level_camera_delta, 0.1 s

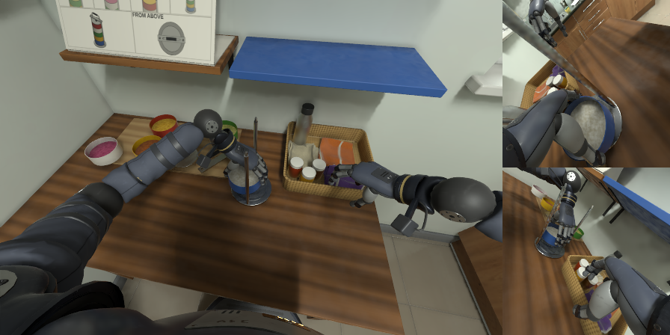R 246 449 270, -14 97 20, -54 -24 80, 59, tips 15 10 125, 24 84 126, 7 84 126, -10 40 66, -21 39 60. L -21 529 369, -5 100 3, -98 -6 19, 96, tips 16 13 121, 21 -107 122, 4 -107 125, -13 -104 122, -28 -107 100. Base. Head 8 52. Camera 597, 0 79 62, 100 0 0

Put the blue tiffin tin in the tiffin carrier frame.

R500500500t500500500i500500500m500500500r500500500l500500499 L513504497500500500494t496487502i499506501m501517501r501508502l500500500 B500500500 E501500
